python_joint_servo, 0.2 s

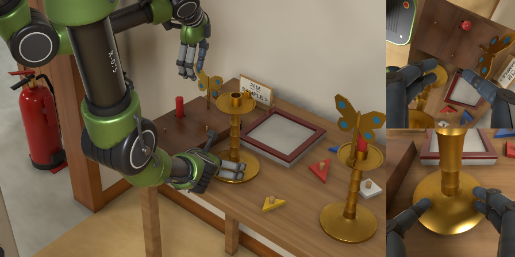R joints -13 1 49 100 -31 -12, 536 -84 791, 84 2 -55, 9 -99 9, 61, tips 0 -38 145, 12 40 147, -12 41 146. L joints -20 14 84 -24 -68 -140, 588 80 980, -2 -1 -100, 95 30 -3, 36, tips 0 26 145, 12 -27 146, -12 -27 146. Torso joints 801. Base. Camera -367 -902 1823, 55 58 -60, 71 -70 -2
right.servo_j([-0.220, 0.020, 0.850, 1.749, -0.546, -0.212])
right.gripper.move(0.061)
right.move_thumb(0.000, -0.038, 0.145)
right.move_index(0.012, 0.040, 0.147)
right.move_middle(-0.012, 0.041, 0.146)
left.servo_j([-0.345, 0.252, 1.472, -0.419, -1.191, -2.442])
left.gripper.move(0.036)
left.move_thumb(0.000, 0.026, 0.145)
left.move_index(0.012, -0.027, 0.146)
left.move_middle(-0.012, -0.027, 0.146)
torso.move(0.801)
base.move(0.000, 0.000, 0.000)

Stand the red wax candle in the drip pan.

right.servo_j([-0.220, 0.034, 0.817, 1.759, -0.544, -0.225])
right.gripper.move(0.063)
right.move_thumb(0.000, -0.041, 0.146)
right.move_middle(-0.012, 0.039, 0.147)
left.servo_j([-0.233, 0.246, 1.358, -0.377, -1.064, -2.495])
left.gripper.move(0.030)
left.move_thumb(0.000, 0.025, 0.145)
left.move_index(0.012, -0.024, 0.146)
left.move_middle(-0.012, -0.026, 0.146)
